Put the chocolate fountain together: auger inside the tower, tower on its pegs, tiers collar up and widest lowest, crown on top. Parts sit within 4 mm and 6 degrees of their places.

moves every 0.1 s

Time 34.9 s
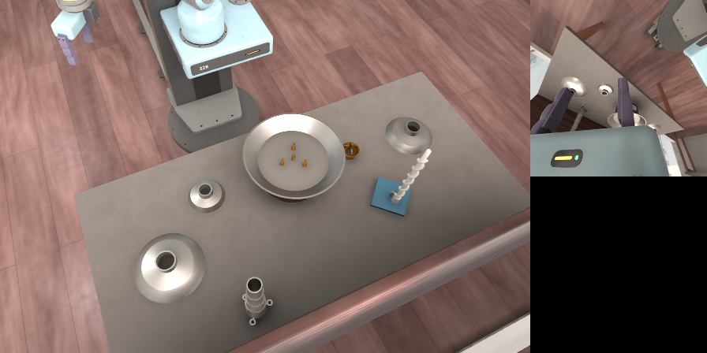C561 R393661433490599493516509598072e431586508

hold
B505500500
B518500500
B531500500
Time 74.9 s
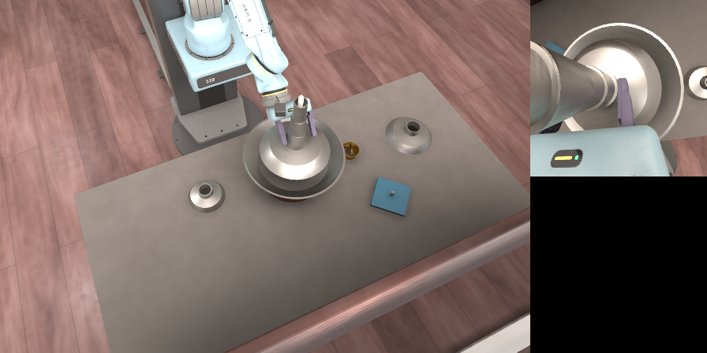C561 R514699389526570433407501464068e468599462

R491489519
R492484525500499500500
R500487526500497501500
R512495523500495501500
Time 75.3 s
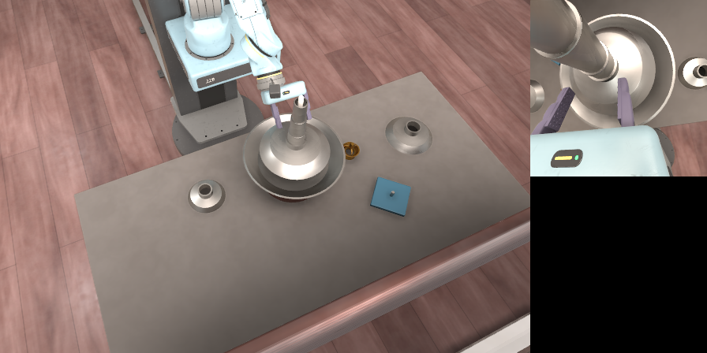C561 R511694399527570434407500462068e465593471

R528504518500492500500
R540510514501490500500
R547515512501488501500
R550516513500487501500
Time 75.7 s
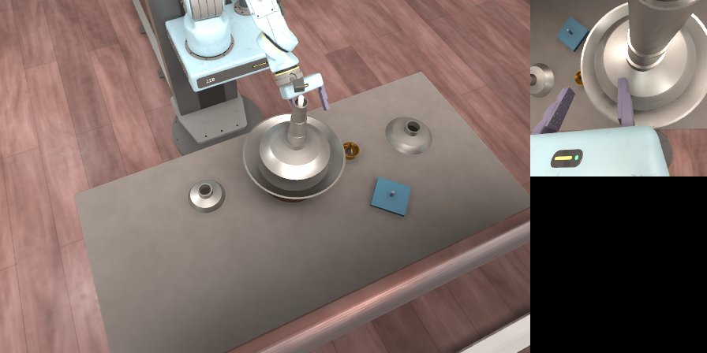C561 R527698406536570439414500449068e471596469

R550516514500487500500
R551515514501487500500
R550516514501487501500e522517482
R550516514500487501500
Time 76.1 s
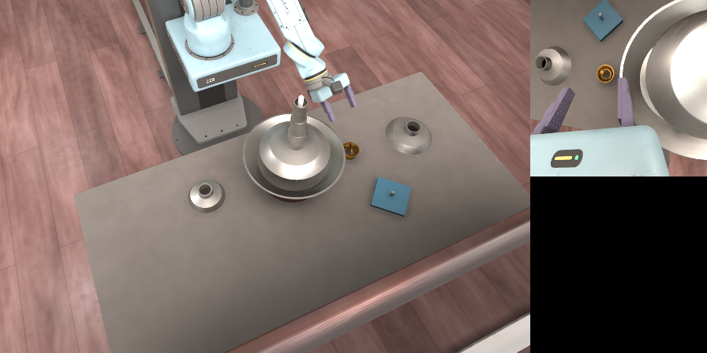C561 R549705413547571447426499433068e481602461

R550515513500487500500
R550515514501487500500
R549515514501487500500
R549516514501487500500e524524488
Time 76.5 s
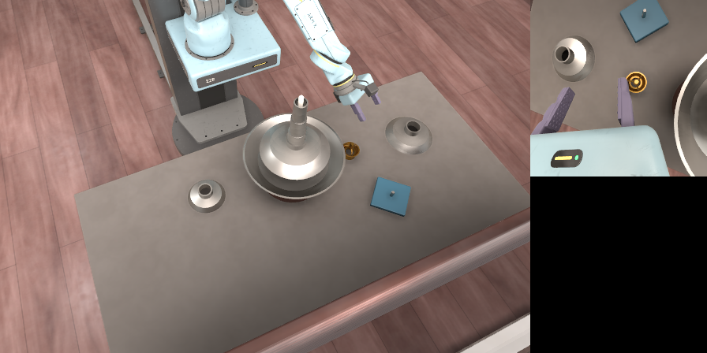C561 R572712419556572458440500420068e493611456

R549515514500487500500e525524490
R549515514500487501500e529524495
R548518513501488501500e531526498
R543521510501490500500e530528499
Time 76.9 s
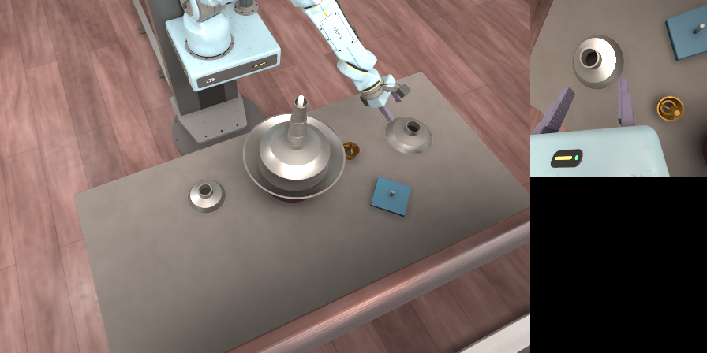C561 R593719426562573470457500410068e506622454

R532521505500493500500
R521519501500496500500
R510512499
R504506499
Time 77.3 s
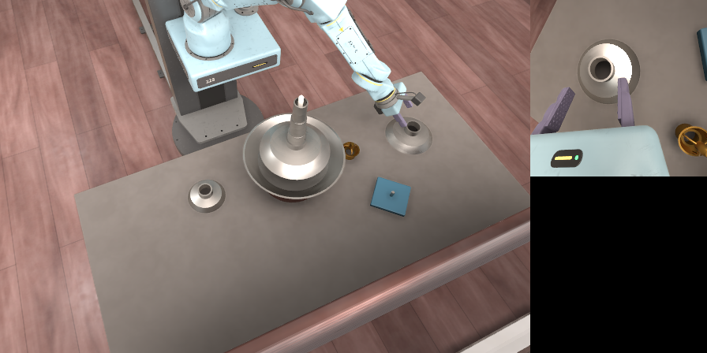C561 R603727427563573475463500407068e514631453

hold
R500501500
hold
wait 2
R503504499
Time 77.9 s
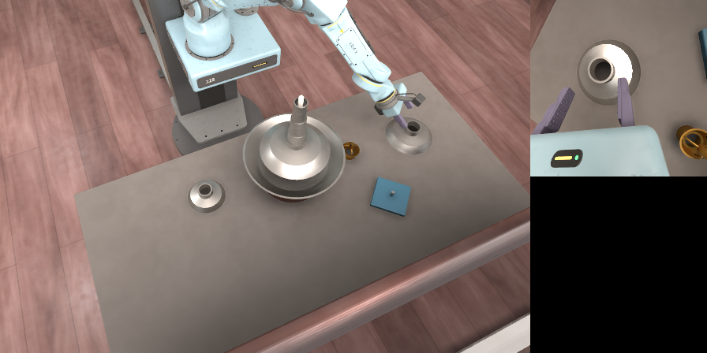C561 R604728427564573475463500407068e514632453

R508509499
R513516499
R516519498501500501500
R515518498
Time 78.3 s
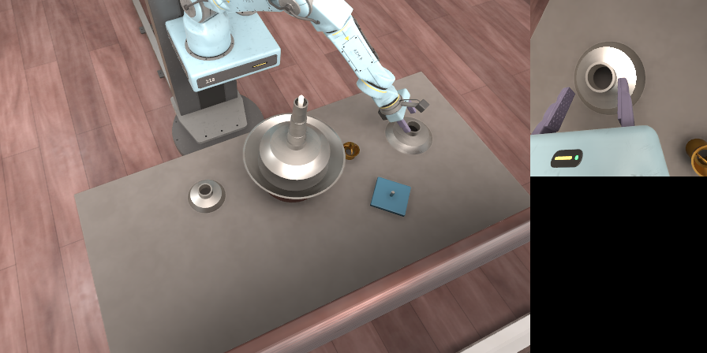C561 R609734426563574475463500407068e520638453

R513514499500500500485
R508509499
R504504500
hold
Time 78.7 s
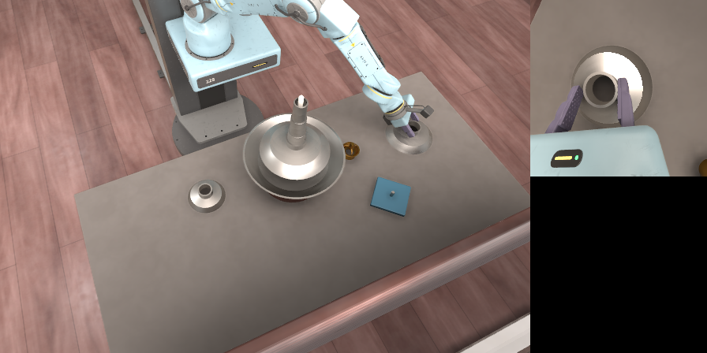C561 R612738426563574475463500407053e523643454

hold
R500501500500500500480
hold
hold
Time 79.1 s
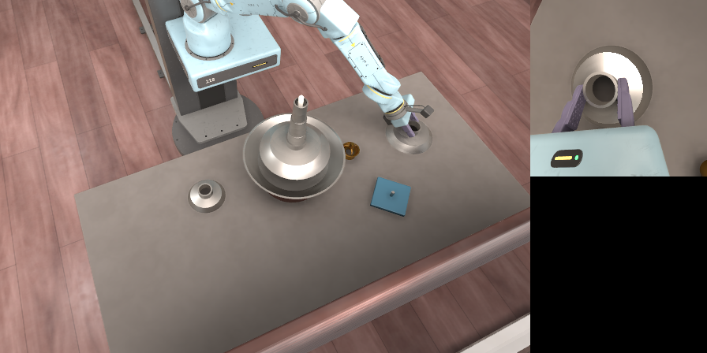C561 R613738426563574475463500407046e523643454

hold
hold
hold
R500494500
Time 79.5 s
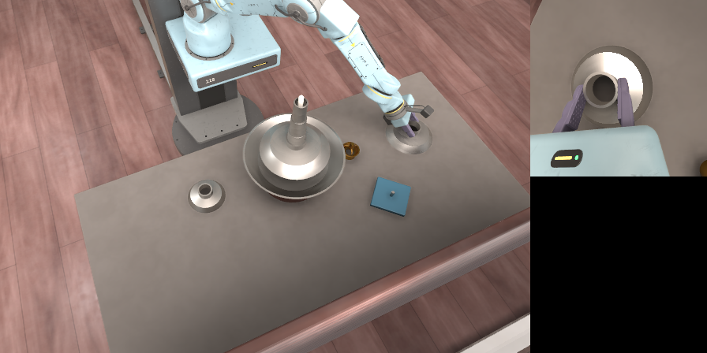C561 R612738426563574475463500407045e523643454

R500487500
R497474499
R492464496500501500500
R483458492500503500500
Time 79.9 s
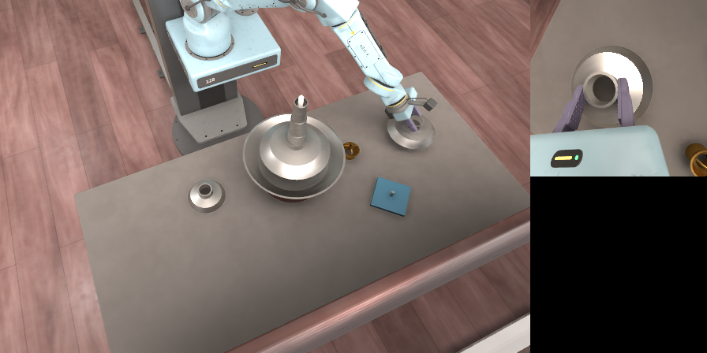C561 R611728425563574475463500407045e521635459

R476457489500504500500
R471457487500505500500
R471458487500505500500
R470458488500505500500
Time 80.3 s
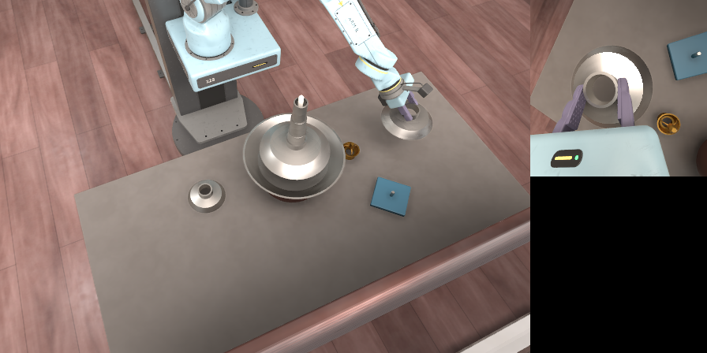C561 R599709420561573471456500410045e512619465

R469459488500505500500
R468459488500505500500
R468460487500505500500
R467461488500505500500e477476517
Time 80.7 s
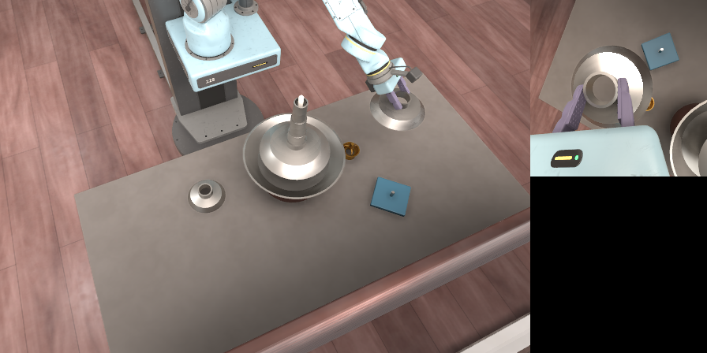C561 R586691414559573466450500413045e503607474

R465461489500505500500e475478517
R463461489500505500500
R464463491500505500500
R463463490500505500500
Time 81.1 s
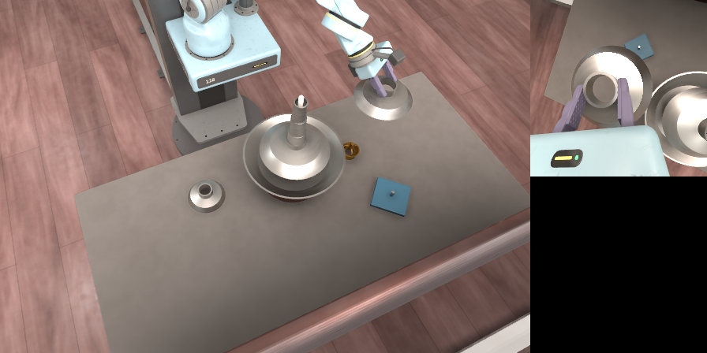C561 R570674409556573462444500417045e492597481

R462465491500505500500
R462466492500505500500
R461466492500505500500
R460466492500505500500
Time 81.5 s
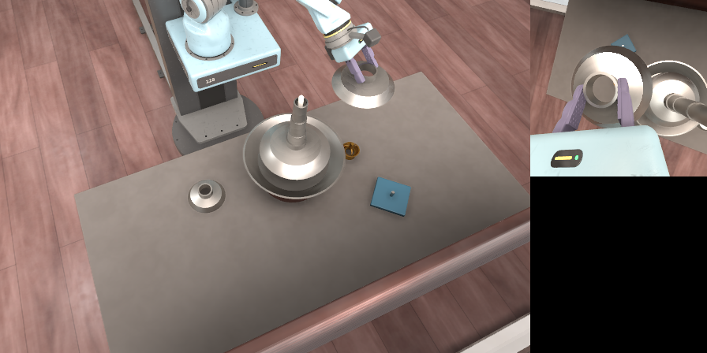C561 R553658405553573457438500422045e480591489

R460468492500505500500
R458470490500505500500
R457474486500505500500
R456481479500506500500
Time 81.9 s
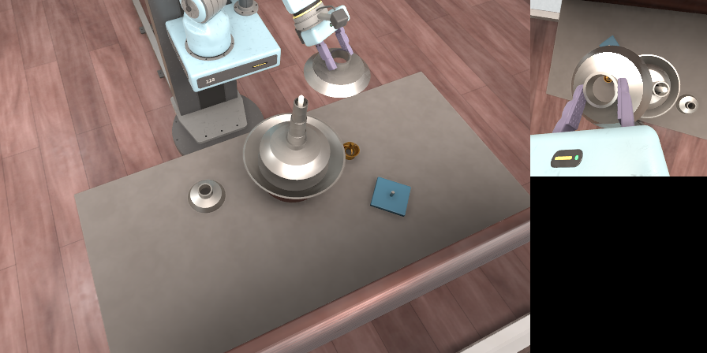C561 R534645401550573454432500427045e470587494

R459489475500507500500
R466500474500506500500
R474510476500505500500
R485520482
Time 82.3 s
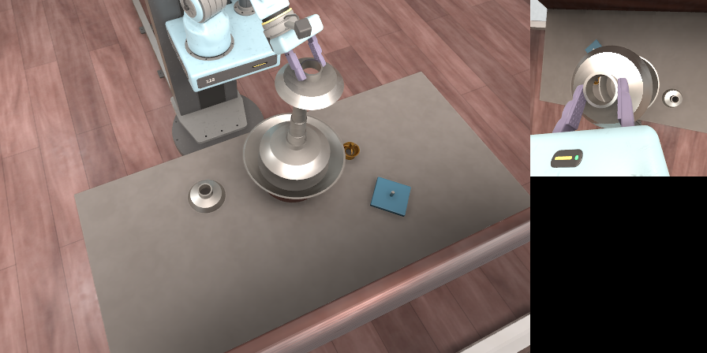C561 R519645389546573449426500433045e469588490

R493527491500501500500
R497529497
R499526500
R500517501
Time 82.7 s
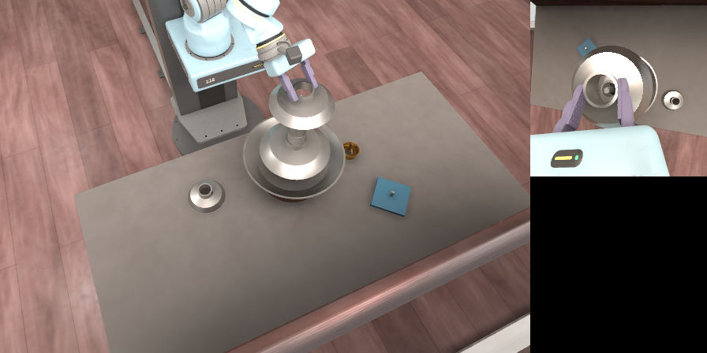C561 R517656387545573449425500434045e470589486

R500508500
hold
hold
hold
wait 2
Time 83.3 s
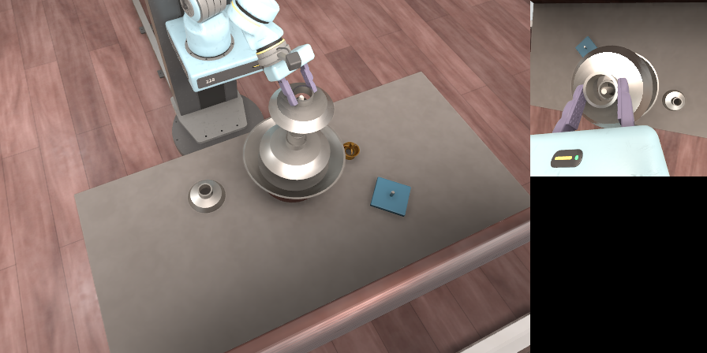C561 R517659387545573449425500434045e471589485

R499504501
R499510502
R499519501
R499526500
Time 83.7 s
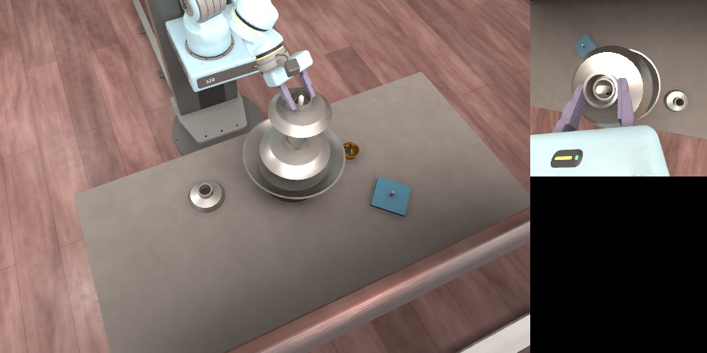C561 R517665387546573449425500434045e471590484

R500527500
R500524500500501501500
R500517500
R499512501500500500500
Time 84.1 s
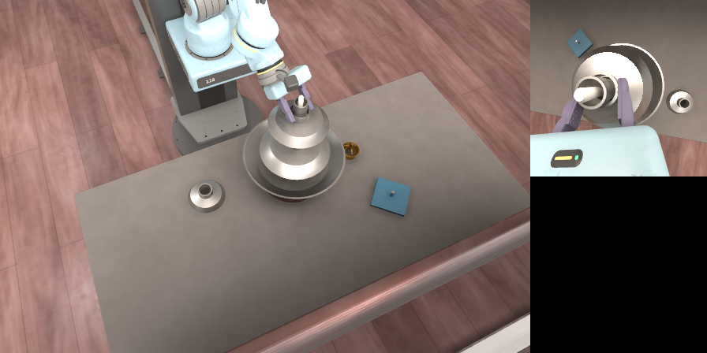C561 R517674387545573449425500434045e472592479

R499507500
R500504500
hold
hold
hold
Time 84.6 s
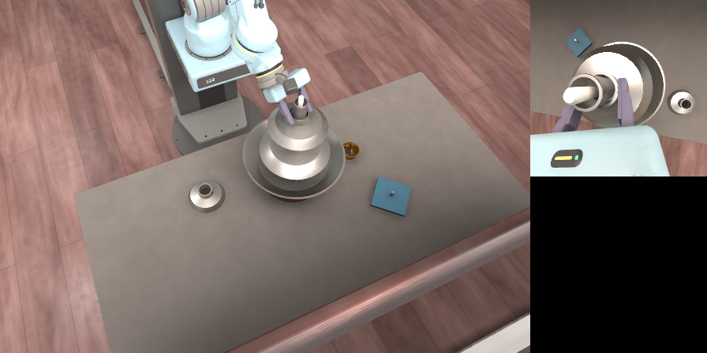C561 R517676387545573449425500434045e471592478

R500505500
R500512500
R500520500
R500523500
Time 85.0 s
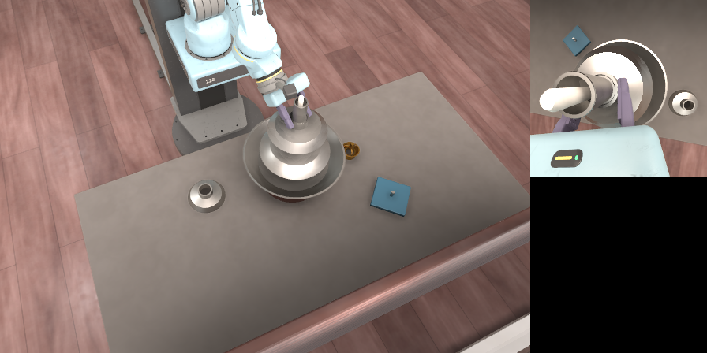C561 R517681387545573449425500434045e471593474

R500520500
R499513501
R499507501
R500504500
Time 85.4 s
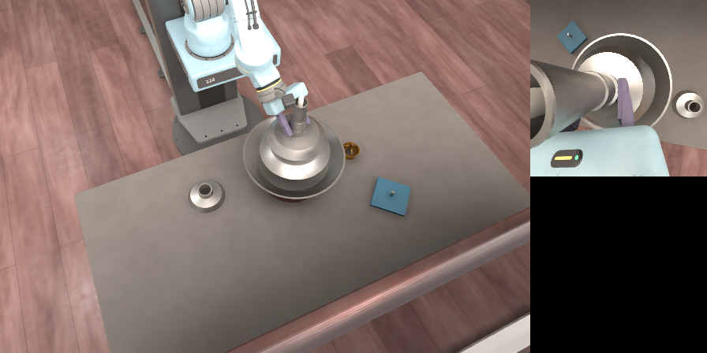C561 R517687387545573448425500434045e471595471

hold
hold
R500500500500500500500
hold
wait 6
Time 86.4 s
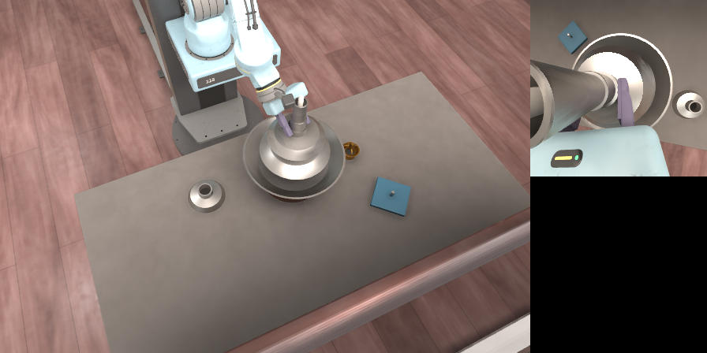C561 R517687387545573448425501434045e471595470

R500500500500500500512
hold
hold
hold
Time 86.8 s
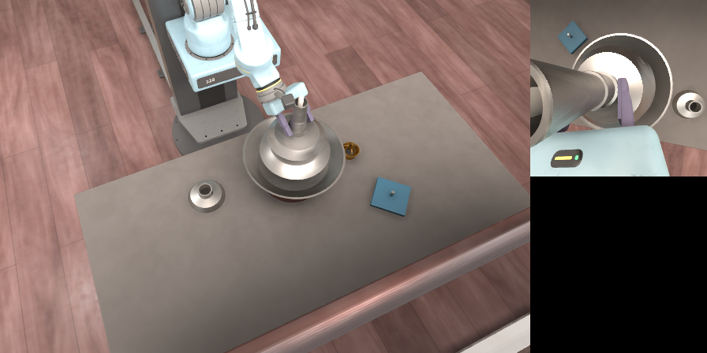C561 R517687387545573448425501434057e471595470

R500500500500500500505
R498499501
R494498504500500501500
R488492510
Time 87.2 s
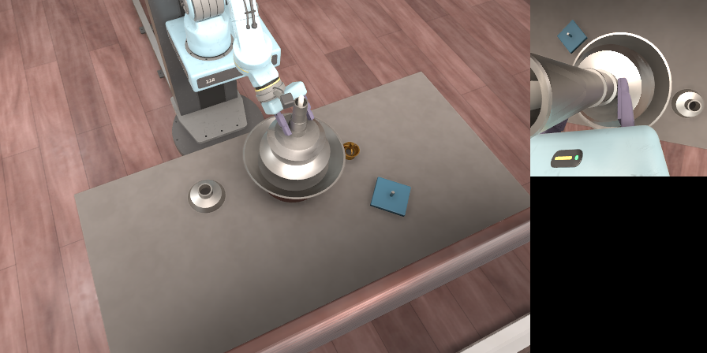C561 R515687388545573448425500434062e470594471

R483486517
R476487518
R471494514
R467507505501501500500
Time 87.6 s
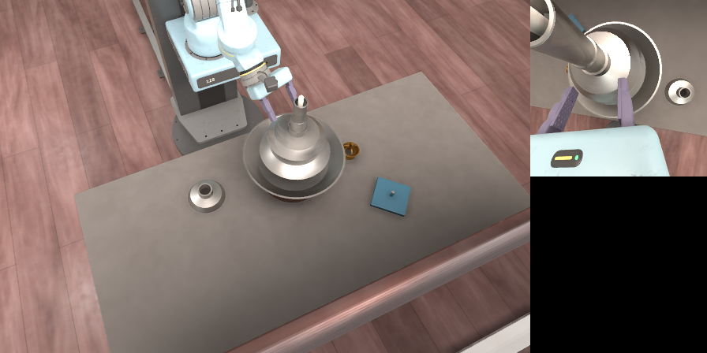C561 R505682395545573448425500434062e464590480

R464520497501502501500
R462528491502503501500
R460530490502504500500
R460530490502505501500
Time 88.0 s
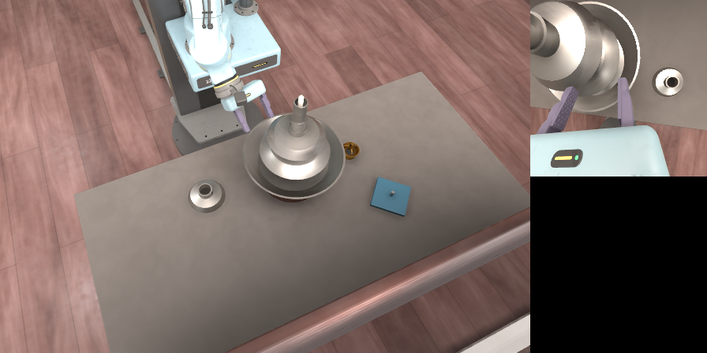C561 R489692392542574448422501438062e462593472

R460531489502506501500
R460532489503508501500
R459531490504511502500
R461529491504513502500
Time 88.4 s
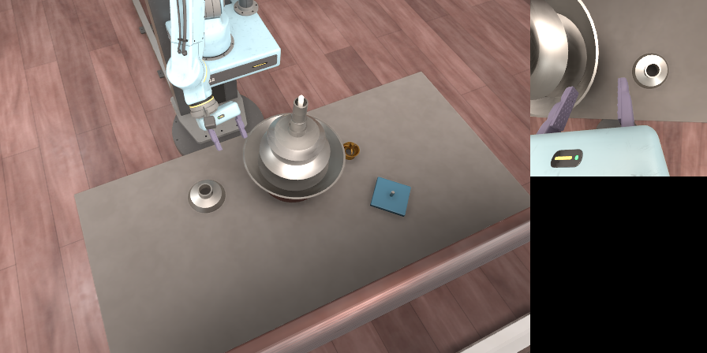C561 R471706387534578447415502448062e460599460

R463527491505515502500
R469523493506516503500
R474519495506517503500
R480516495505515503500
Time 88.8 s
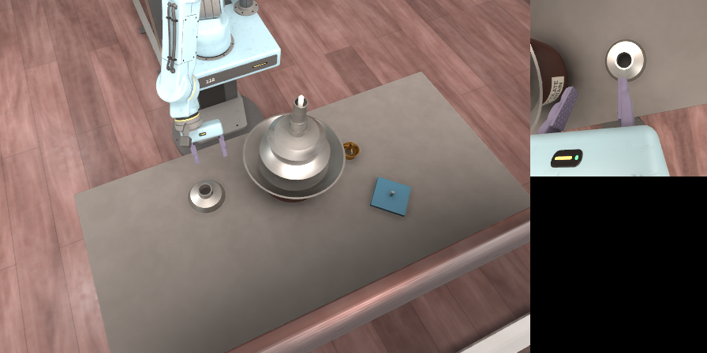C561 R457717384518583447405502470062e460604452

R485516495505513502500
R491519494503510501500
R495522493502506501500
R498518493501503501500
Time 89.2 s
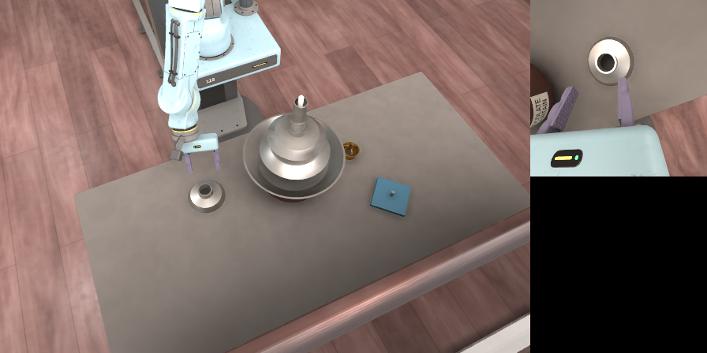C561 R452725381509586450401501484062e463610445

R499509496
R500503499
hold
hold
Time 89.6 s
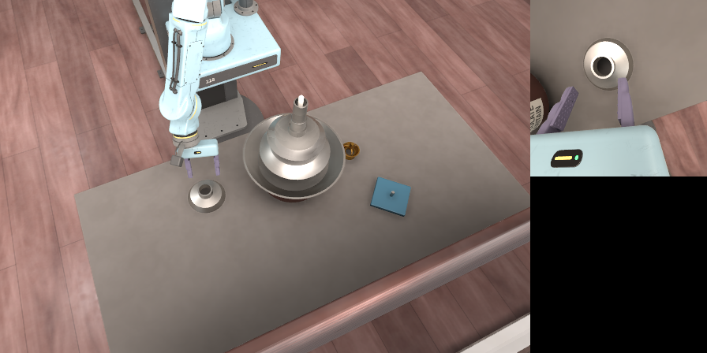C561 R452728380508586450401500485062e464613442

hold
hold
R501504498
R502510494
R504517489
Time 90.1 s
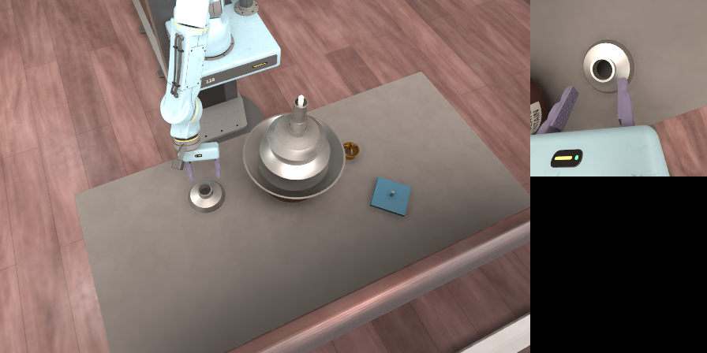C561 R453731378508586450401500485062e465614441

R505521487
R505519488
R504515491499500500485
R503509494
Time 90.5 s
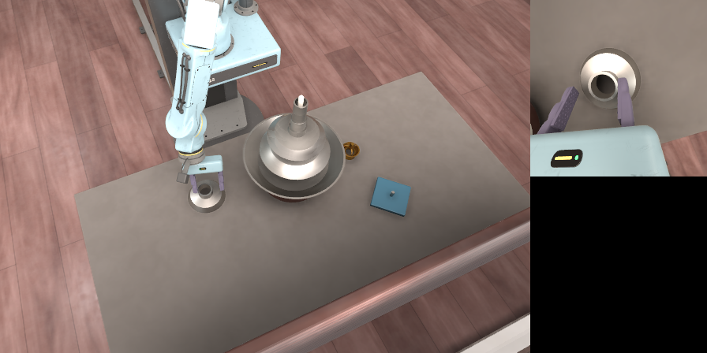C561 R455739373508586449401500485058e468622434

R502505497
hold
hold
R500500500500500500480
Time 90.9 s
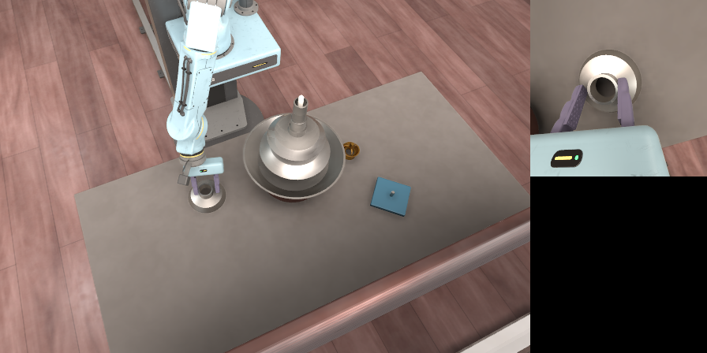C561 R455739373508586449401500485045e469623433

hold
hold
hold
hold
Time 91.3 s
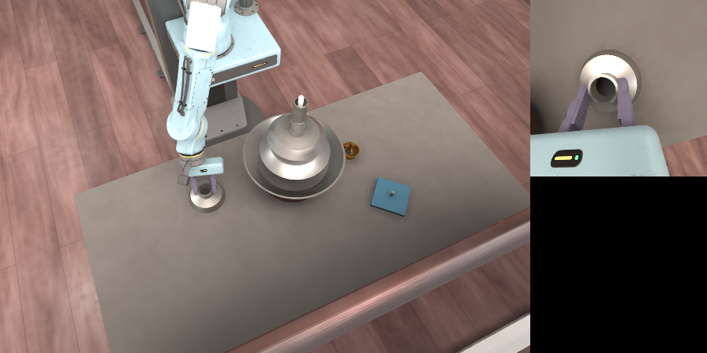C561 R455739373508586449401500486039e469623433

hold
R500494500
R501487500
R502475501
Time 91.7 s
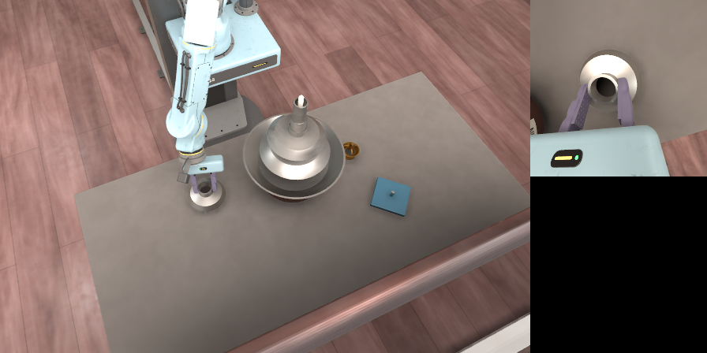C561 R455735373508586449401500485039e468621435

R504466501
R508461502500499500500
R513461503
R513468503
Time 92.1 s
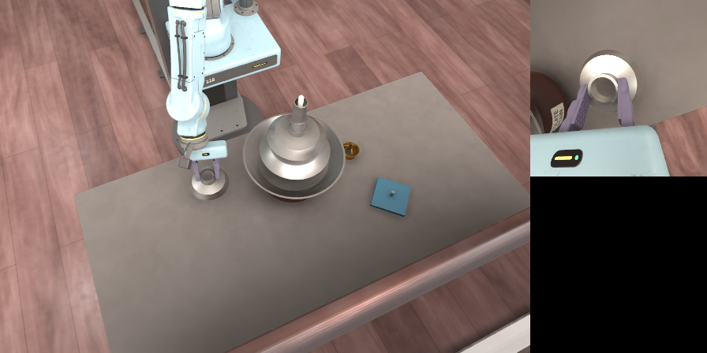C561 R460719374508586449401500484039e460609446

R509477502
R506486501500499500500e465493508
R506488501e461496506
R505486501e468497507
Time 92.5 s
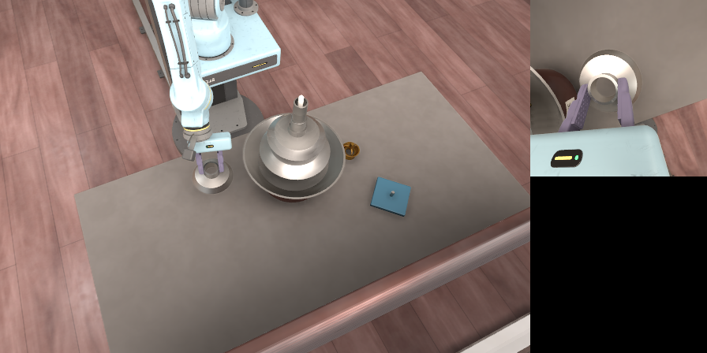C561 R462712374508586449401500484039e446605450

R506486502
R507487502
R509483503501498500500
R514470505
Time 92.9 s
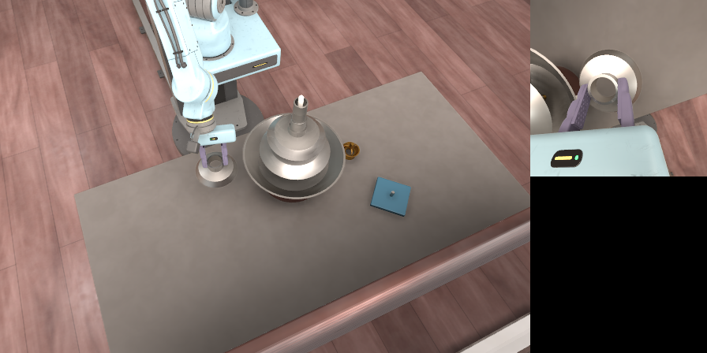C561 R466704376509586450402500483039e438603454

R519458507500498499500
R522454508500497500500
R522454508500497500500
R522454509500498500500
